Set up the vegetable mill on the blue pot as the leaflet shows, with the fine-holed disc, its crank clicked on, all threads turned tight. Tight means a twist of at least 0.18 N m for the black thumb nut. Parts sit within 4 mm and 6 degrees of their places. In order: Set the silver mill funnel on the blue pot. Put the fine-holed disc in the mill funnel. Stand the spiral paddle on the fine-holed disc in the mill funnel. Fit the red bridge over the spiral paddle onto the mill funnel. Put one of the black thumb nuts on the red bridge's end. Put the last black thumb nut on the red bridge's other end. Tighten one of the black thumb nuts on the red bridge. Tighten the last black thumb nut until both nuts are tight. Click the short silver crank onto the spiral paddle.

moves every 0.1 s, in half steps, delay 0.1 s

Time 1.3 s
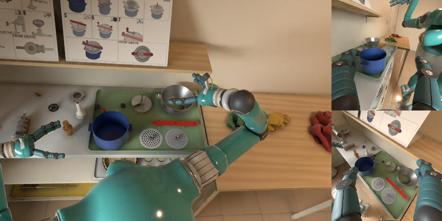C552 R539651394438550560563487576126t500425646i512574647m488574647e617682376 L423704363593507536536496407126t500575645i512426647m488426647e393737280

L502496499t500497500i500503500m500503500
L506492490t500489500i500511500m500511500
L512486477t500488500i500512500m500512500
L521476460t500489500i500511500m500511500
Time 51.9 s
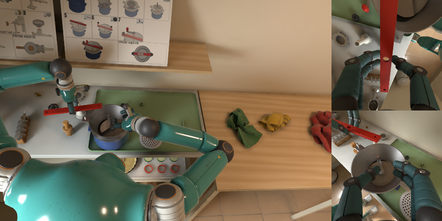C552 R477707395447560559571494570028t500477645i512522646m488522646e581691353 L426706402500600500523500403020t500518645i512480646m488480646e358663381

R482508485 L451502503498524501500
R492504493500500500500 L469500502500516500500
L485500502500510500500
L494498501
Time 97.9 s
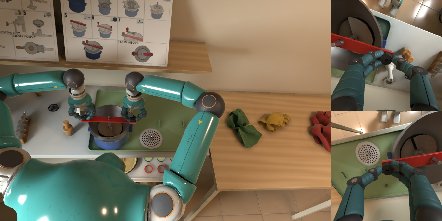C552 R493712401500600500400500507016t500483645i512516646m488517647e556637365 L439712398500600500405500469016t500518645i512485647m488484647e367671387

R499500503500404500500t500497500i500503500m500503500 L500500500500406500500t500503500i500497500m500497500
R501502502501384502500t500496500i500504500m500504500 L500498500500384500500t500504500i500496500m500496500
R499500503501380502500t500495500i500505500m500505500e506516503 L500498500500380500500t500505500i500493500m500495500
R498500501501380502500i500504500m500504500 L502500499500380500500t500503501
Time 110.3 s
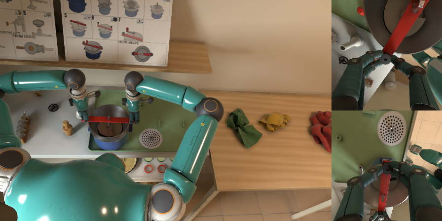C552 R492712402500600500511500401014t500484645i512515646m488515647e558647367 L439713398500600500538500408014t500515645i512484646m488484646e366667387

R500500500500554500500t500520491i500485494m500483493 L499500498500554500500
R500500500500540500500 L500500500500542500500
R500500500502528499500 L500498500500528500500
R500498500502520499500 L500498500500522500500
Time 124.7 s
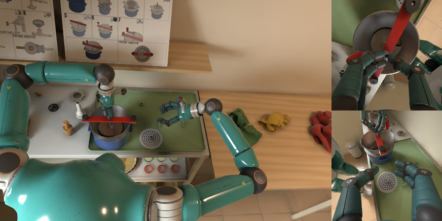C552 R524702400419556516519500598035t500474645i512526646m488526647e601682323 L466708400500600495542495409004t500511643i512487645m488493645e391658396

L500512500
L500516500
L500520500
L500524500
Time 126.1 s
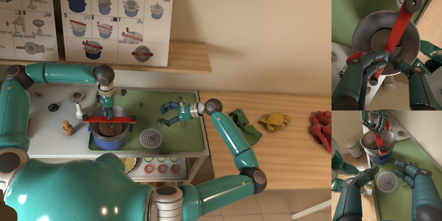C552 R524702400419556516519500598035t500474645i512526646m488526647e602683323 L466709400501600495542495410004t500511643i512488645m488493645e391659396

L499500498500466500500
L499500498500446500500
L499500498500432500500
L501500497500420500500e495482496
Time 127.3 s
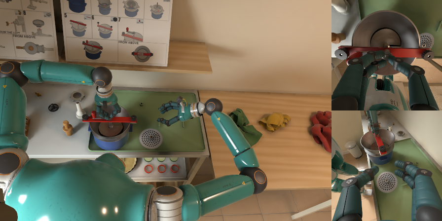C552 R524702400419556516519499598035t500474645i512526646m488526647e602682323 L466709399505600498600495506004t500511643i512487645m488493645e389654395

L500498500500500500500m500511495
Lt500492496i500506497m500505497
Lt500505500i500496500m500492500
Lt500514502i500489501m500484501
Lt500516503i500488502m500482502
L500496500t500512502m500487502
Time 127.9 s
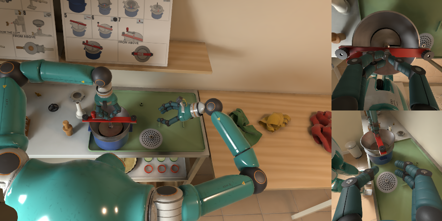C552 R524702400419556516519500598035t500474645i512526646m488526647e602682323 L466709399505600499600495506011t500514643i512485645m488488645e389654395

L500476500t500505501m500494501
L498454501t500503500i500496500m500496500
L490444499504500495500t500503500i500496500m500496500
L477444497510500490500t500503500
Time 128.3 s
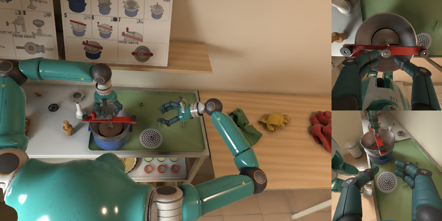C552 R524702400419556516519500598035t500474645i512526646m488526647e602682323 L466703399505600499600495506034t500526646i512475647m488475647e389651394

L458450494515498482500m500498500
L446458494518498476500e403482451
L441466494522498474500
L441470494524498473500
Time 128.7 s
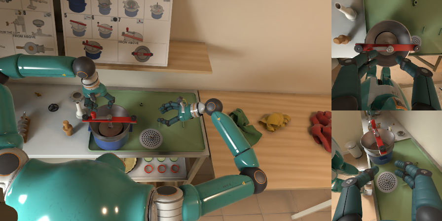C552 R524702400419556516519500598035t500474645i512526646m488526647e602682323 L458693398517598509598482505039t500529646i512472647m488472647e374646387

L444474495522500474500
L450476494519500477500
L462482494513500483500
L476488498507500489500
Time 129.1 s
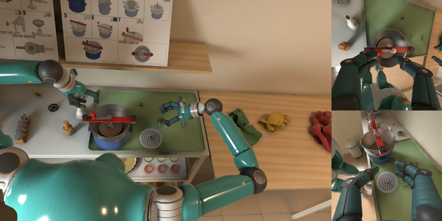C552 R524702400419556516519500598035t500474645i512526646m488526647e601682323 L447686398535590526593463501040t500529646i512472647m488472647e353647372

L488494500503500494500
L496498500
hold
hold
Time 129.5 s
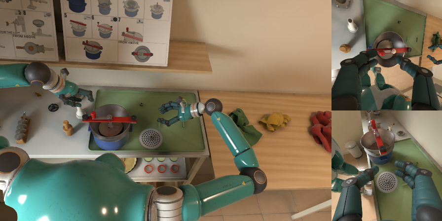C552 R524702400419556516519500598035t500474645i512526646m488526647e601682323 L443685397541587529591458500040t500529646i512472647m488472647e348647365

hold
hold
hold
hold
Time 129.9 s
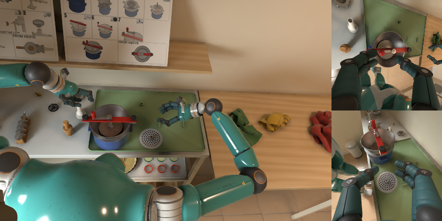C552 R524702400419556516519500598035t500474645i512526646m488526647e601682323 L443685397540587529591458500040t500529646i512472647m488472647e348647365

hold
hold
hold
hold
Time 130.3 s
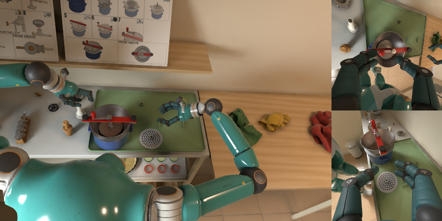C552 R524702400419556516519500598035t500474645i512526646m488526647e601682323 L443685397540587529591458500040t500529646i512472647m488472647e348647365

done
